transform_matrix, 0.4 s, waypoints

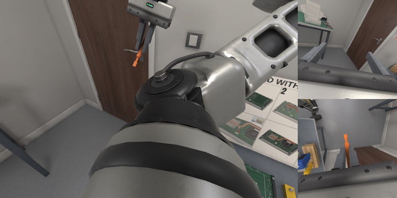R 161 -469 382, 29 3 -96, 95 -11 29, 11. L 290 267 269, 61 -79 -7, -77 -62 18, 110. Base. Head -78 40. Camera 57 -83 512, 16 -75 -64, -98 -21 0
right matrix: 0.097 0.952 0.292 0.161 0.994 -0.110 0.029 -0.469 0.060 0.287 -0.956 0.382; gripper: 0.011
left matrix: 0.186 -0.767 0.614 0.290 0.059 -0.615 -0.786 0.267 0.981 0.183 -0.069 0.269; gripper: 0.110
base: 0.000 0.000 0.000
head: -1.362 0.698

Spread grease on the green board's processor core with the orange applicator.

right matrix: 0.097 0.951 0.293 0.160 0.993 -0.110 0.030 -0.470 0.060 0.288 -0.956 0.382; gripper: 0.000
left matrix: 0.187 -0.767 0.613 0.290 0.059 -0.615 -0.787 0.267 0.981 0.183 -0.070 0.268
base: -0.046 -0.003 0.127
